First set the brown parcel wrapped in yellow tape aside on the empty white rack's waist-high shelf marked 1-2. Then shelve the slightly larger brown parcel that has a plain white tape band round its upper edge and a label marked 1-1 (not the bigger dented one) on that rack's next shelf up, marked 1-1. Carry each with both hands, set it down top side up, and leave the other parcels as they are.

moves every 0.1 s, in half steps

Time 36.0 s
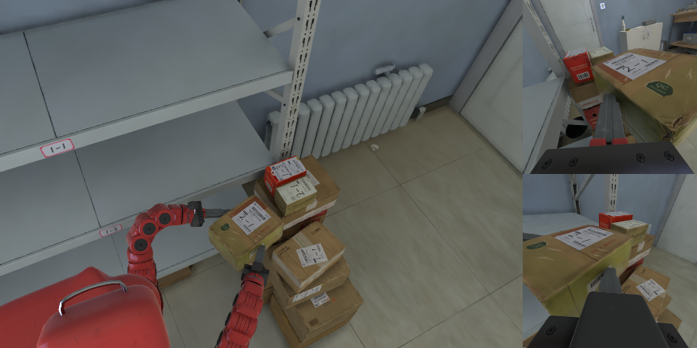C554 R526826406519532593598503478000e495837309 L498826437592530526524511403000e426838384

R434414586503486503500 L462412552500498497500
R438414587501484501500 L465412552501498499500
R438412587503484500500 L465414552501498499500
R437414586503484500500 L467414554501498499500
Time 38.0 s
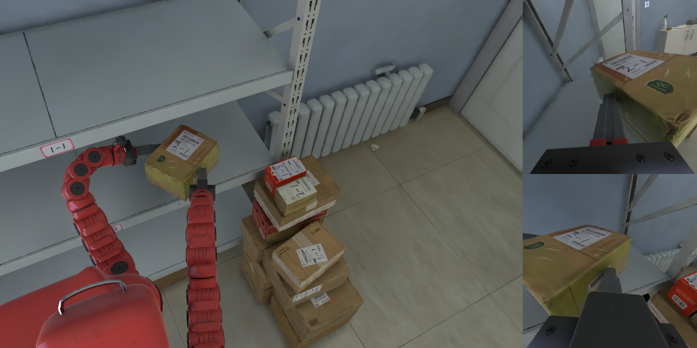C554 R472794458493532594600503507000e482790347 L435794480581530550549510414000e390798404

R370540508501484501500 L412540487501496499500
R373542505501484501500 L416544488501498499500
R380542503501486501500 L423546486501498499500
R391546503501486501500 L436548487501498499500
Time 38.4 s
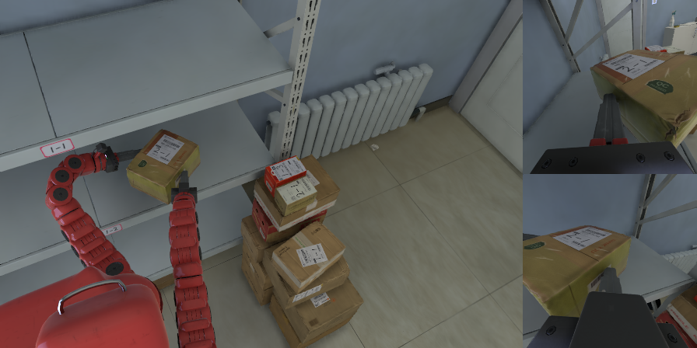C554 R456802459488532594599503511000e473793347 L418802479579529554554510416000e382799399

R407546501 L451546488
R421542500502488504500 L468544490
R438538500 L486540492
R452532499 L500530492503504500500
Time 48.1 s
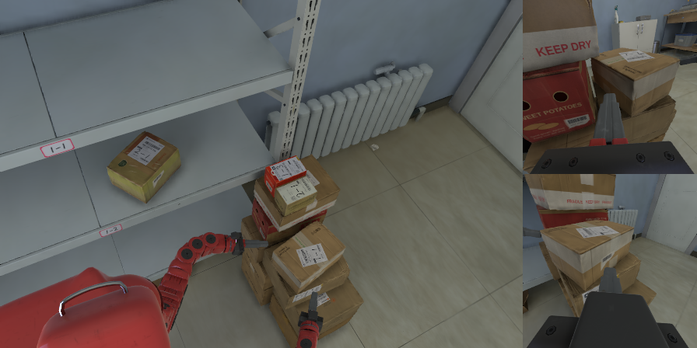C554 R581886387524531592597501474000e529856289 L537886436595527517517500402000e452859379

R494506536498504490500 L540508498
R495506544498504487500 L545510498497498500500
R493506543497504489500 L545510495
R490508537495504490500 L542508493
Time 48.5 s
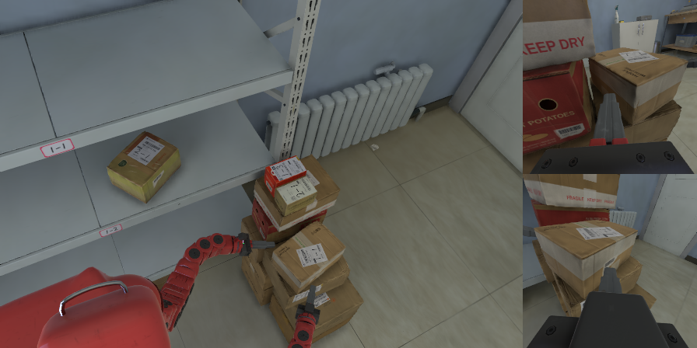C554 R580888394527530591596495473000e529855295 L544888436595527517518499402000e457859380

R493504531497504492500 L534504490
R494504524 L526502489
R491502522 L521500486
R488498519 L518498484
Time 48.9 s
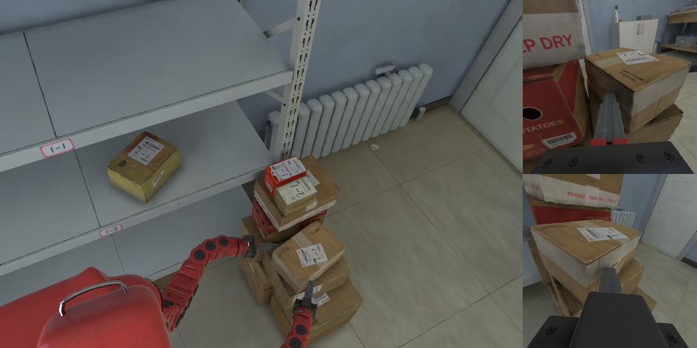C554 R579888399530530591595492471000e529853299 L549889435595528517518499402000e461859380

R488498510 L509498484
R482498505 L502498483
R470498494 L492498476
R458498483 L479498467
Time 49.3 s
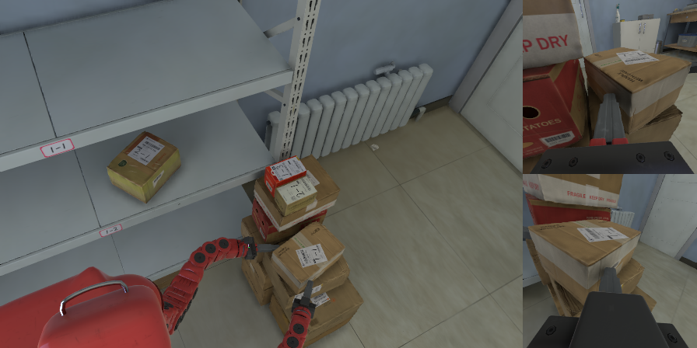C554 R577889398531530590595491470000e527853299 L548889433594528519519499402000e461860377

R447498472 L466498457
R441498467 L457498452
R436498463 L453498448e450516460
R436498463 L454496447
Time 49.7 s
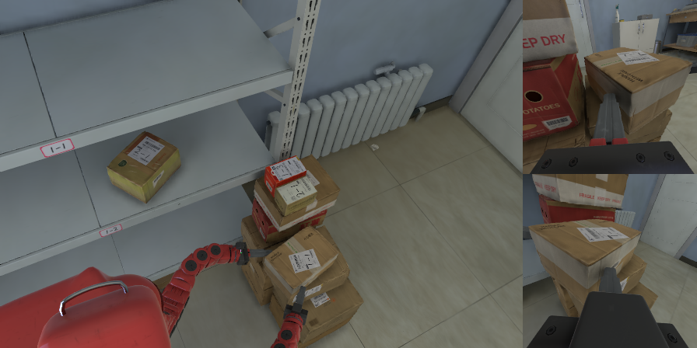C554 R570889392531531590595491470000e517859294 L540889427594528519520499402000e454863371

R445498468 L463498452
R458498475 L473498461
R478498482 L481496482
R497498486 L486496501
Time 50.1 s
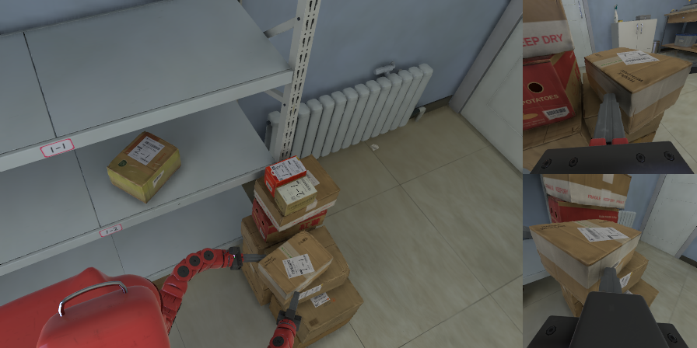C554 R564889387531530590595491470000e510862289 L535889423594528518519499402000e448865365

R514498488 L491496516
R525498491 L497496527
R541498505 L516496539
R552498523 L536498547
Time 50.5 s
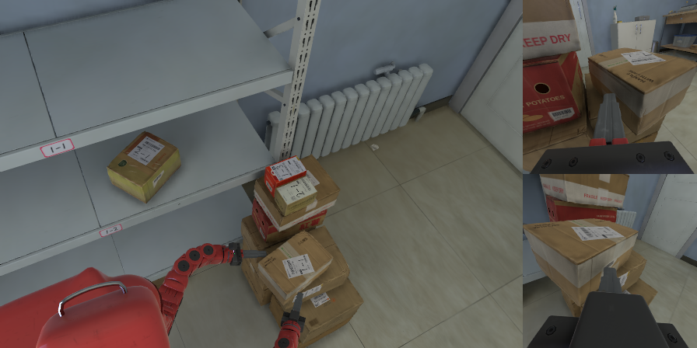C554 R569889387530530590595492471000e513861288 L535889427595527517518499402000e449863370

R560496542 L553498549
R557498550 L563496544
R547496549 L561496532
R531496543 L550498519
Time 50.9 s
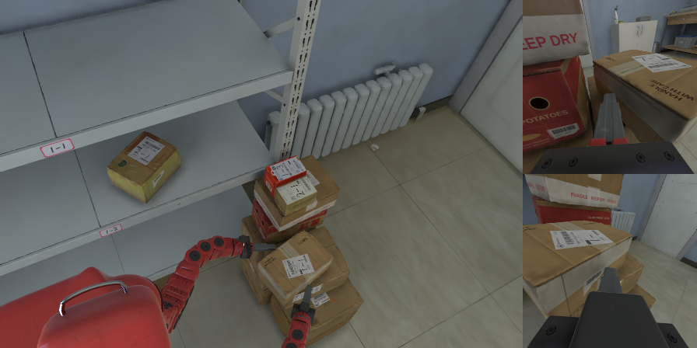C554 R577889394530530591595492471000e525856295 L544889434595527517518499402000e457860379

R517498529 L532496510
hold
hold
R501498499
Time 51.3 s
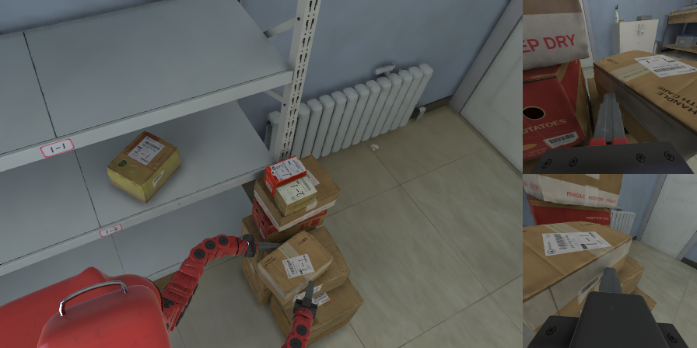C554 R579888398530530591595492471000e529853299 L548889436595528517518499402000e461858381

L500498497
hold
hold
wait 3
R498496496
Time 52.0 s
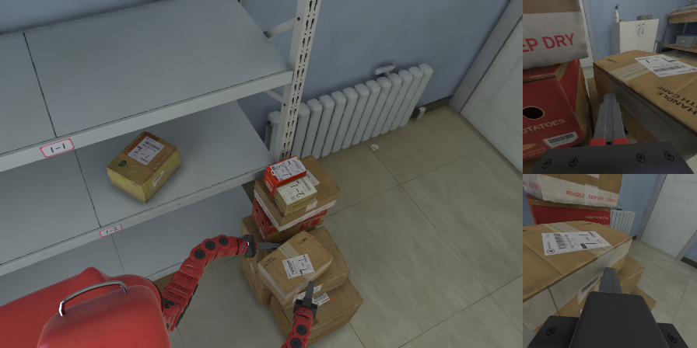C554 R579889398530531590595492471000e529852299 L548889435595528517518499402000e461858380

hold
hold
hold
R499496499 L500496497
R499496504 L504496496
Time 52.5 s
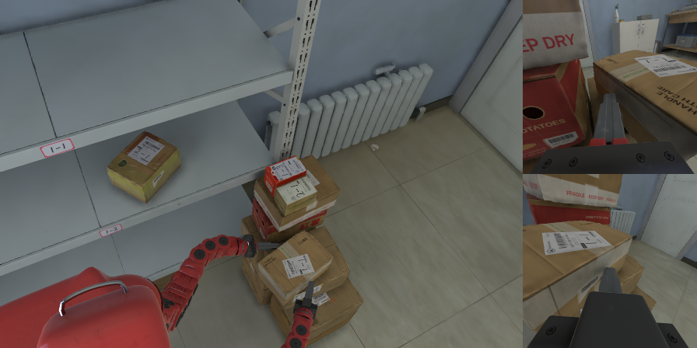C554 R579889398530531590595492471000e529853299 L548889435595528517518499402000e461858380

R496496510 L510496493
R493496513 L515496489
R489498512 L514496488
R485498513 L515496484
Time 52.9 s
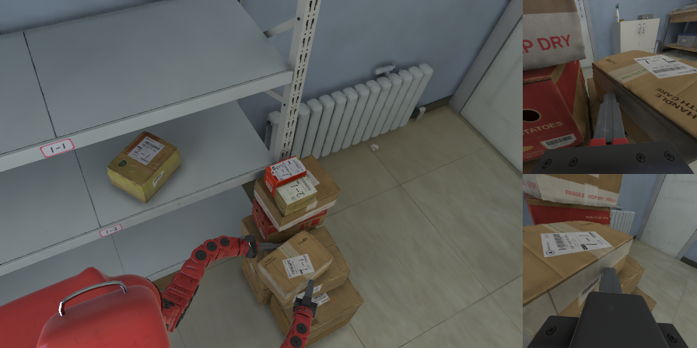C554 R579889400531531590595491470000e529852300 L549889435594528518519499402000e461859380

R482496513 L515496481
R482496513 L516496480
R481494515 L516496480
R479494516 L516496480
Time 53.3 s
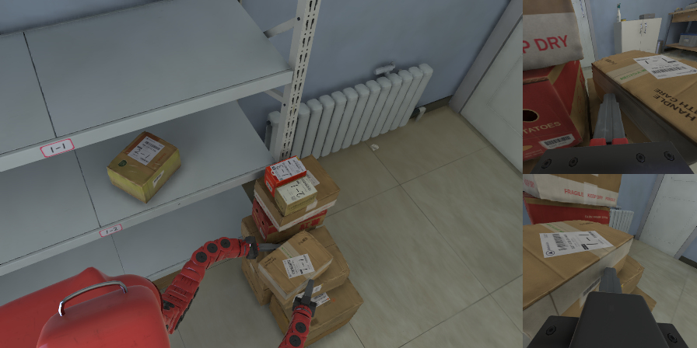C554 R579889400532531590595491469000e529852301 L550889434594528519520500402000e462859378

R478492515 L516496480
R478488515 L519492479
R478484515 L519488479
R478476515 L519482479
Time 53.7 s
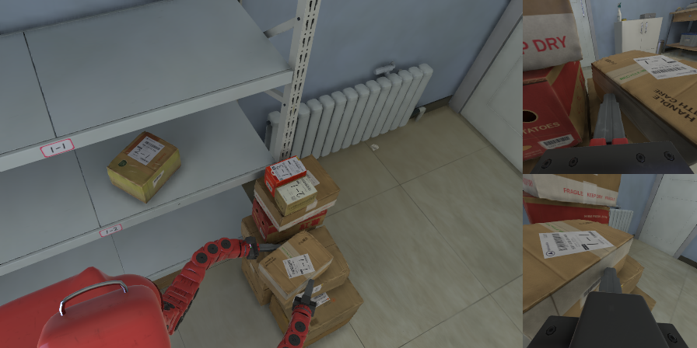C554 R579889400533531589595491469000e529851301 L550889434594528520521500402000e462860377

R475468515 L518474478
R474462517 L516468480
R472462515 L518466478
L518472481
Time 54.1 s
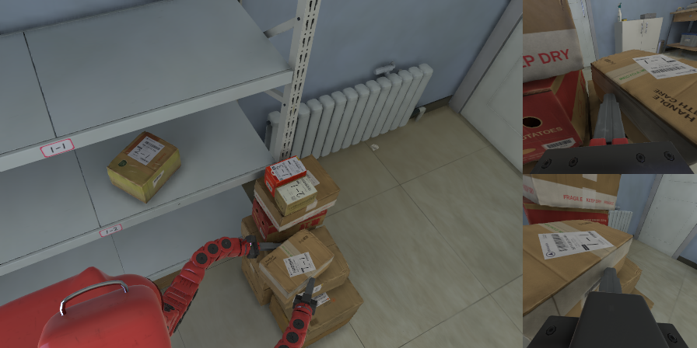C554 R580885401533531589594491468000e528850301 L550885434594529520521500402000e461859377

R472478515
hold
hold
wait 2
L516492480
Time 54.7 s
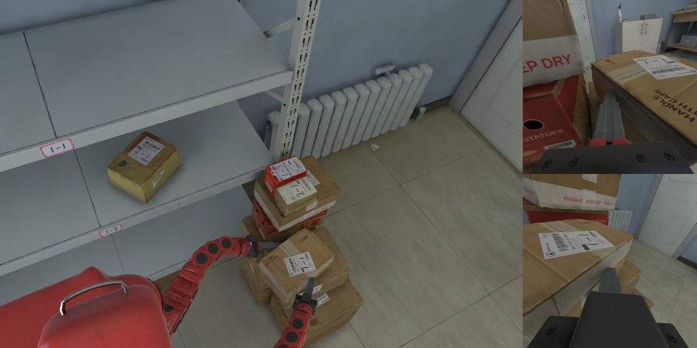C554 R579885400533531589594491468000e527850301 L550884434594529520521500402000e461859377

R474480517 L516486480
R474470517e502482507 L516478480e512482505
R474460517e502470507 L518470481e512472505
R472450515e502460507 L518460481e513460507
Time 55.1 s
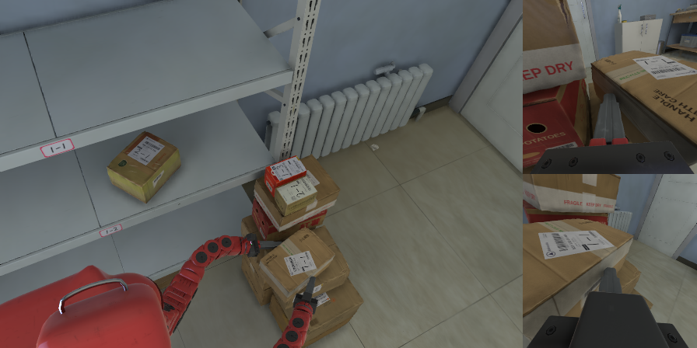C554 R580882401533531589594491468000e527848301 L550881434594528520521500402000e461857377

R472444515e502452507 L516452480e513454504
R472436515e502446507 L516442480e513446504
R474426517e500440508 L516434480e513442504
R474418517e499436507 L516428480e512440505
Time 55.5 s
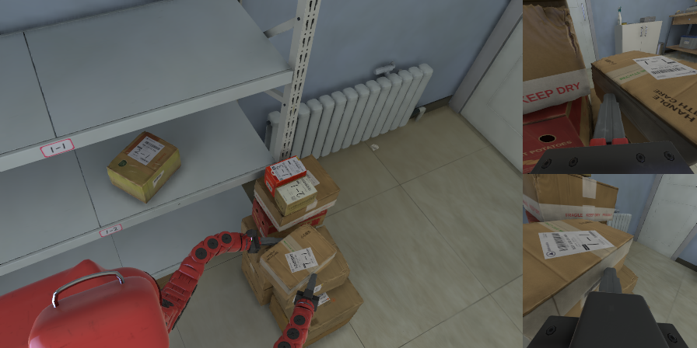C554 R580874400533531589594491468000e527841301 L550873434594529520521500402000e461849377

R474416517e498436509 L516426480e512440505
R472422515e499438507 L516432480e512440505
R472426515e499438507 L518434481e513440504
R472430515e502438507 L518436481e513442504
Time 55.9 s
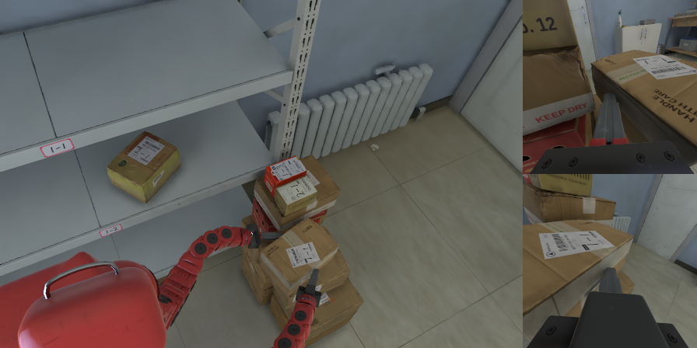C554 R579863401533531589594491468000e526831301 L550862434594529520521500402000e460839377

R475434515e503440508 L516438480e513444504
R475434515e503440508 L516440480e513444504
R475430515e503440508 L516438480e513442504
R475428515e502438507 L516436480e512440505
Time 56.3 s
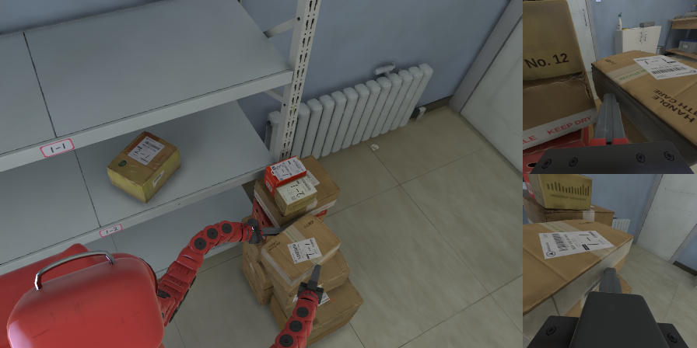C554 R579854400533531589594491468000e526822301 L550853434594529520521500402000e461830377

R474426517e502436507 L516434480e512440505
R474430517e502438507 L516436480e512442505
R474432517e502440507 L516438480e513444504
R475434515e502442507 L516440480e513444504
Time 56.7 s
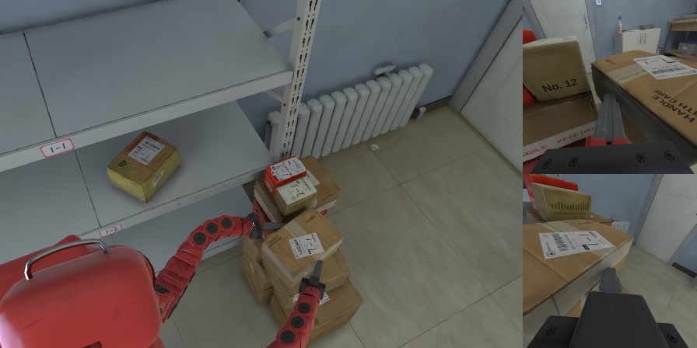C554 R579844401533531589594491468000e526812301 L550844434594529520521500402000e460821377

R475430515e502440507 L516438480e513442504
R474428514e502438507 L516434480e513440504
R474430514e502438507 L516436480e512440505
R474430514e502438507 L516434480e512440505
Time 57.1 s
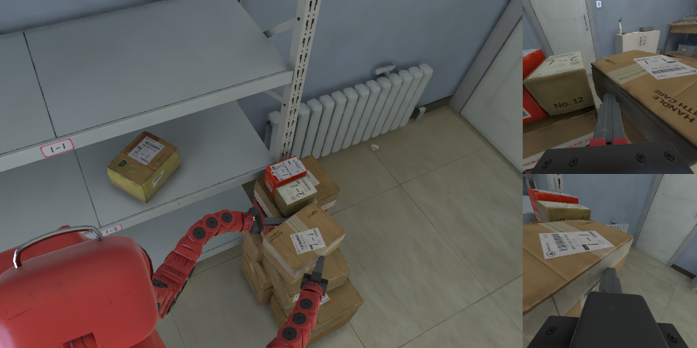C554 R579835400533531589594491468000e526803301 L550834434594529520521500402000e460812377

R475432515e503438508 L518438478e513442504
R475430515e503438508 L516436480e513442504
R474434517e503440508 L516440480e513442504
R472432515e503438508 L516438480e512442505
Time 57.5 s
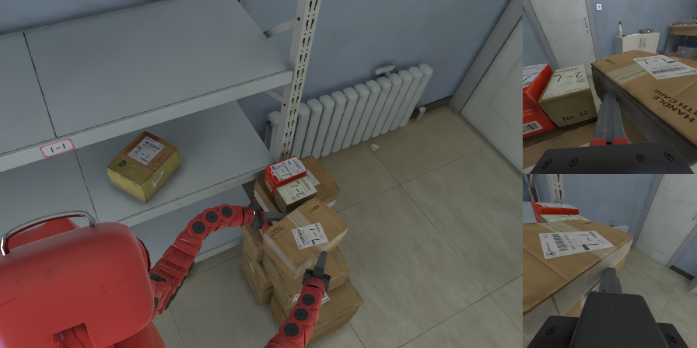C554 R579827401533531589594491468000e526794301 L550826434594529520521500402000e460802377

R472432515e503440508 L516438480e512442505
R475430515e503440508 L518438478e513444504
R475432515e503442508 L516438477e513444504
R475430515e503440508 L515436478e513442504
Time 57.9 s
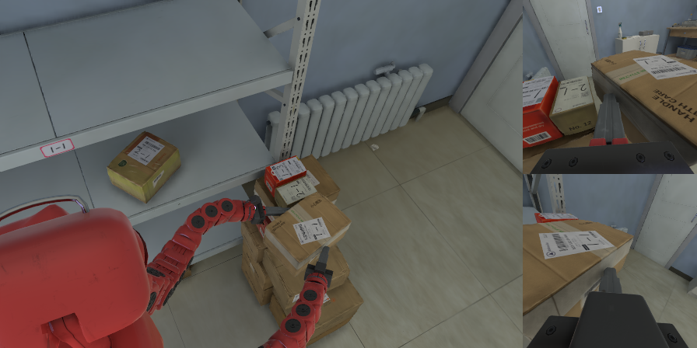C554 R580817401533531589594491468000e526785301 L550816434594529520521500402000e460793377

R474430514e503438508 L516436480e513440504
R472428515e503436508 L516434480e514440505
R474432514e503438508 L516438480e513442507
R474432514e503438508 L516438480e512442505
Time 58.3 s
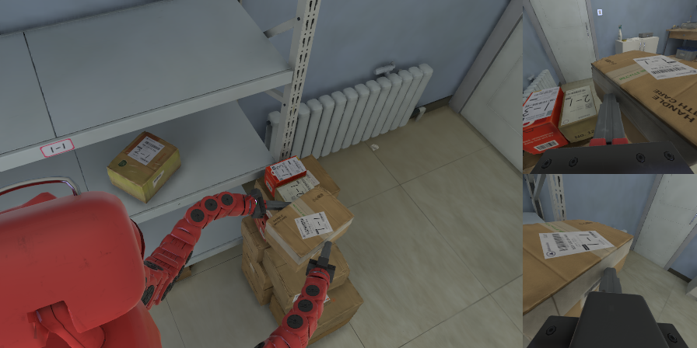C554 R579807401533531589594491468000e526775301 L550807434594529520521500402000e460784377

R475432515e503440508 L516438480e513442504
R475432515e505438507 L516440480e513442504
R475438515e506440508 L515444478e514444505
R474446514e506446508 L516454477e514448505
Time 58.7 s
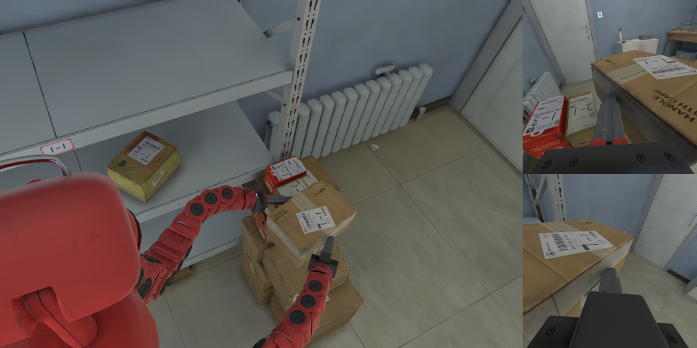C554 R580799401533531589594491468000e526766301 L550798434594528520521500402000e460775377

R474456514e506458508 L516462477e514460505
R472464515e503470508 L516474480e514474505
L516482480
R474480517
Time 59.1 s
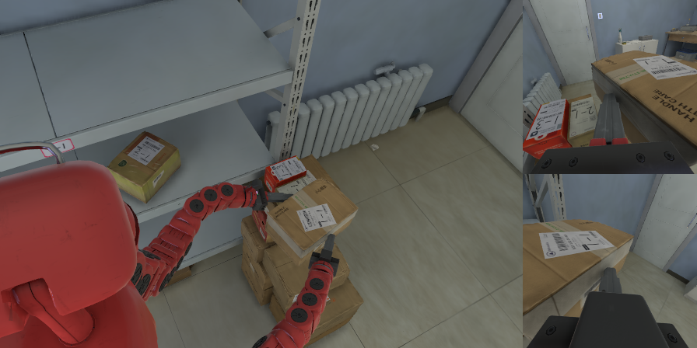C554 R579796401533531589594491468000e527761301 L550795434594528520521500402000e461770377

hold
hold
hold
hold
R481488509504488501500 L520494472499504499500
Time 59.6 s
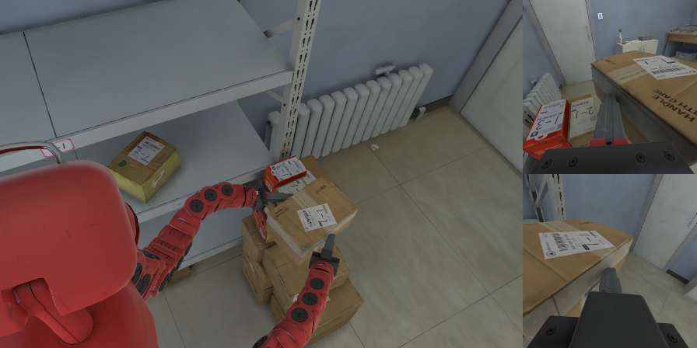C554 R580796401533531589594491468000e527761301 L550795434594528520521500402000e461770377

R489486506504484501500 L525492464499500499500
R500470503503478500500 L529482454499494499500
R504452501503474500500 L526466448497488497500
R496430507504472501500 L519440453498486496500
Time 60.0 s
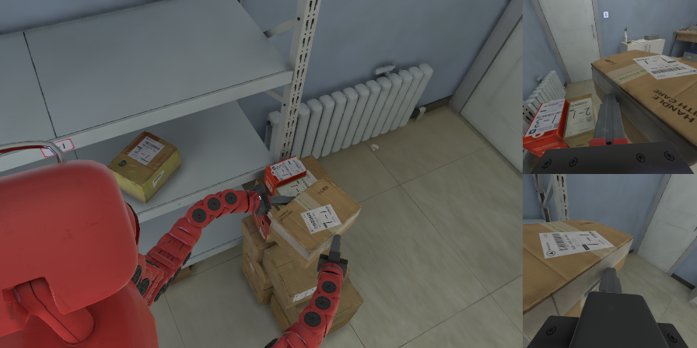C554 R584793399526531591597490476000e533760299 L552793430592529527529500404000e461771371

R483410512503474503500 L510416460498488496500
R468390520503478503500 L500398473498492496500
R459380527501482501500 L494382483500496497500
R450378533504484501500 L490378491500498497500
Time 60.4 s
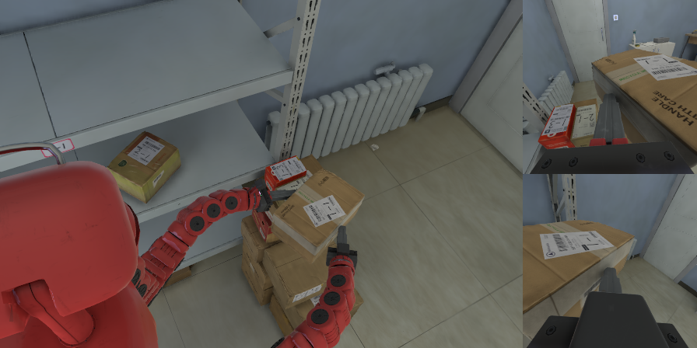C554 R583777400518532593598491484000e536755299 L549777428589529535537500407000e457769367

R445380536504486501500 L484380496
R442380539504488501500 L483382501500502494500
R439380539504488501500 L480382501500502494500
R435382541 L478382504
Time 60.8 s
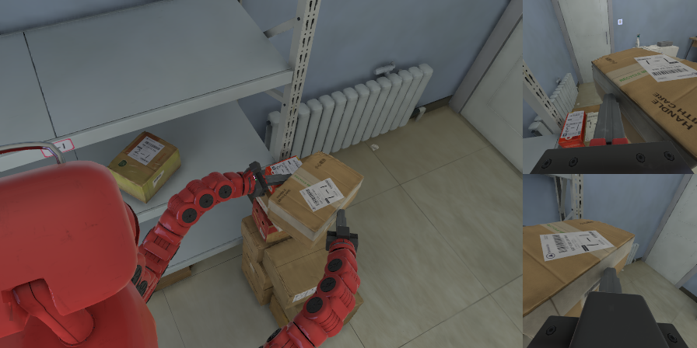C554 R578759403515532594599490487000e534750302 L544759431588529538540499408000e453762371

R434380542503490503500 L476382505
R432382544503490503500 L475382509
R432382544 L475382509500506497500
R431384542 L473384508
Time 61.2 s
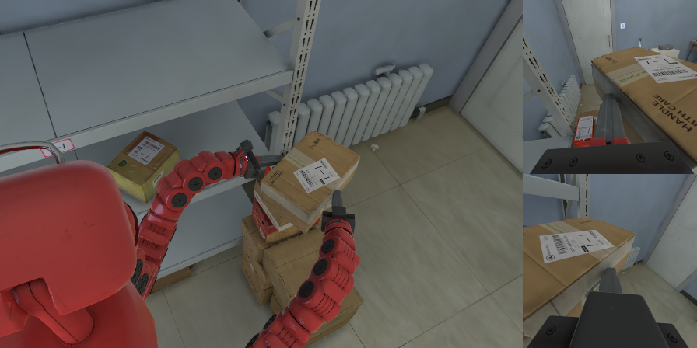C554 R572742408514532593599490488000e532742308 L537742435587530539541499409000e451754378

R428384542506490503500 L472384510
R425384543 L469384510501506496500
R424388544 L466384510
R422388543 L466386510
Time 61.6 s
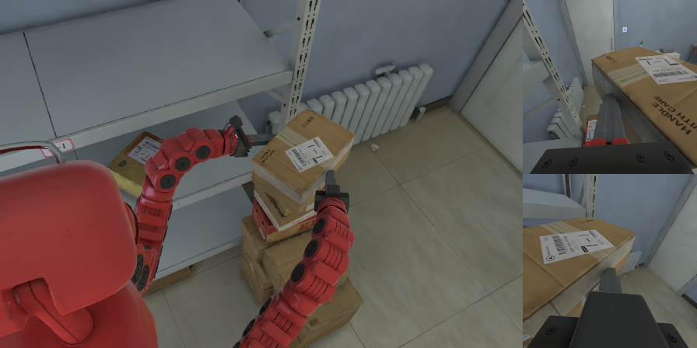C554 R564725413513532594599491489000e529732315 L529724440587529539541499409000e449744387

R422386543 L466388510501506496500
R418390544 L462390511e478424559
R417392546503490503500 L461392513
R414390546 L458392513503506497500
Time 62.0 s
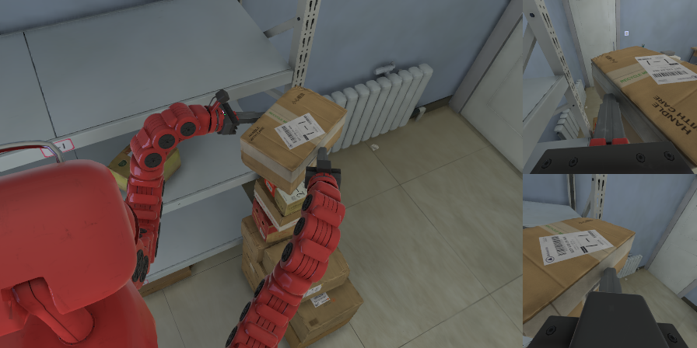C554 R556708418513532594599491489000e526721322 L520708445587529540542498409000e444731396

R410394545 L454394512503504497500
R406396546504488501500 L451396515
R401400548 L447402516501504499500
R397406549504488501500 L443404518503504497500
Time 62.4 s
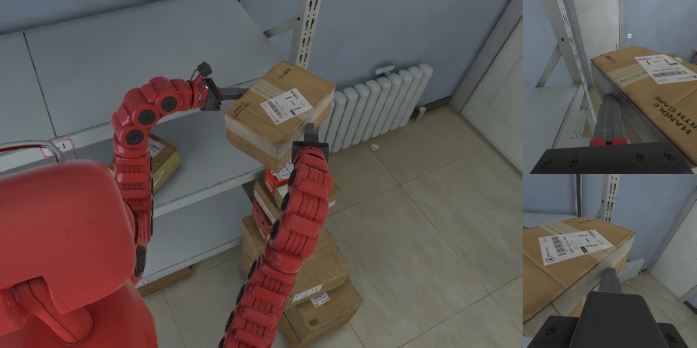C554 R545693425511532594599491491000e522709328 L509693451586529541543499410000e437718404

R393410551504488501500 L440410518503504497500
R387418551501488501500 L433418520503502497500
R383420553503486500500 L429424521501502499500
R376430552504486501500 L423432521501502499500
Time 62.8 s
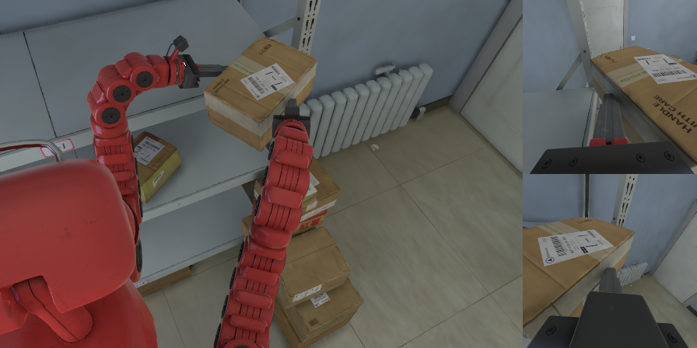C554 R532681432509532594599491493000e516697334 L496681457585529543545499411000e426706409

R372440550503486503500 L419440520501500499500
R367452549503486503500 L414450519503500497500
R365458549501486501500 L413460520503500497500
R362470549503484500500 L410470521503500497500
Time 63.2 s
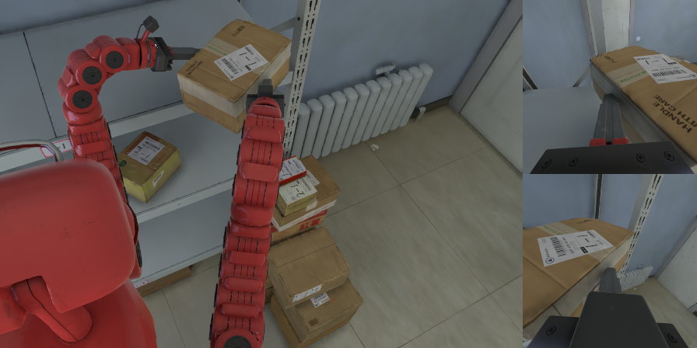C554 R518675439506532595600491496000e509688339 L481675462584529546548498412000e414698409

R357478545 L409478522
R354490543503486503500 L407488521503502497500
R354494540503486503500 L406494519503502497500
R354502540503486503500 L406500516503502497500
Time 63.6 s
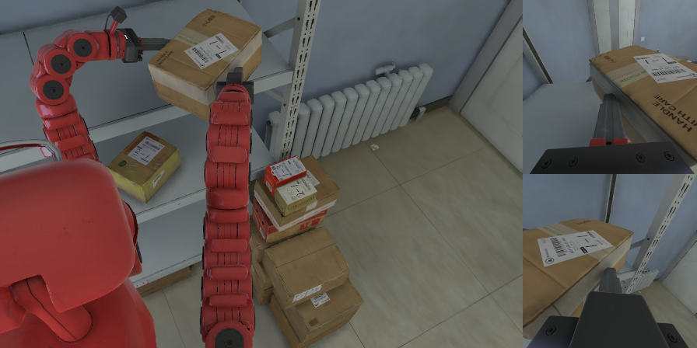C554 R498674447503531595600491500000e499684342 L460674469583529548551498414000e402695408

R354510537501486501500 L407506515501502499500
R356512533e426488521 L409512514501502499500
R355518530503488503500 L410516512503502500500
R357524528503488503500 L410524512503502500500
